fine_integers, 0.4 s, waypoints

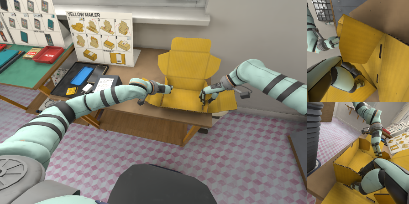R 524 -122 748, -28 1 -96, 4 100 0, 0, tips 12 32 104, 18 41 105, 2 43 106. L 579 74 751, 75 -1 -66, -1 100 -3, 0, tips 11 -34 103, 18 -43 105, 3 -44 105. Base. Head 14 45. Camera 199 21 1242, 49 17 -86, 24 -97 -6
52407,-12247,74833,-637,-28578,-57,0,1150,3223,10416,1775,4067,10486,164,4252,10580,57944,7384,75054,-284,22946,-250,0,1074,-3441,10324,1751,-4350,10521,298,-4351,10490,0,0,0,2488,7817

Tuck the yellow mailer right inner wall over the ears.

53164,-12198,72616,-661,-29213,26,42,1681,6470,8620,1583,2071,9281,470,2993,9827,57122,6326,72971,-272,23056,-210,0,1941,-6346,8619,1553,-2076,9228,432,-3166,9805,8,-1,-1,2463,7817
